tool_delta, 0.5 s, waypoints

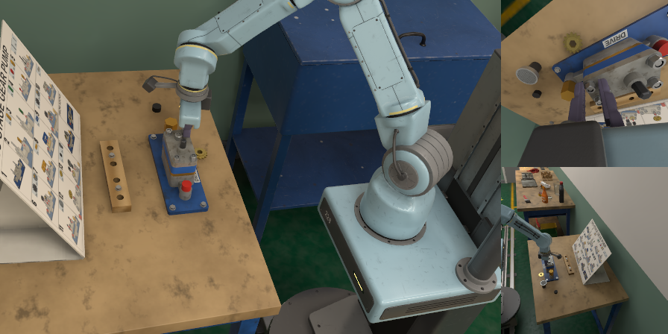R 29 970 1101, 1 100 -2, 4 -2 -100, 19. Camera 1071, 12 69 71, 98 -17 0

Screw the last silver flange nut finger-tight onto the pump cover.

R493498502501501412500
